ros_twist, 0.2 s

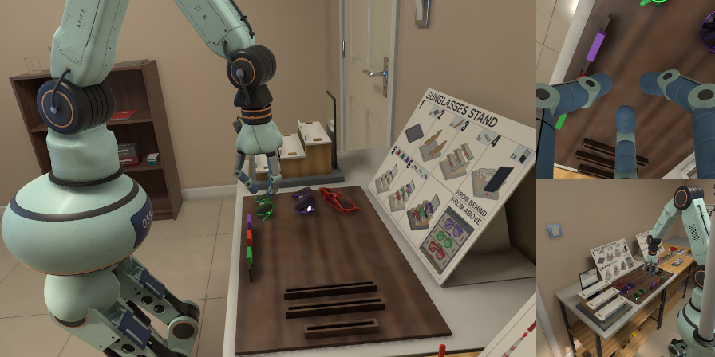R 374 -122 130, 0 5 -100, 100 0 0, 28, tips 0 -22 146, 19 11 146, -19 11 146. Base. Camera 386 -872 473, 0 92 -40, 100 -3 -9

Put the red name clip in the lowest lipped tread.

twist: {linear: {x: -0.101, y: -0.173, z: -0.098}, angular: {x: -0.12, y: 0.03, z: 0.01}}
gripper: {position: 0.027}
thumb: {thumb_x: 0.000, thumb_y: 0.000, thumb_z: 0.000}
index: {index_x: 0.000, index_y: 0.000, index_z: 0.000}
middle: {middle_x: 0.000, middle_y: 0.000, middle_z: 0.000}
cmd_vel: {linear: {x: 0.000, y: 0.000}, angular: {z: 0.00}}
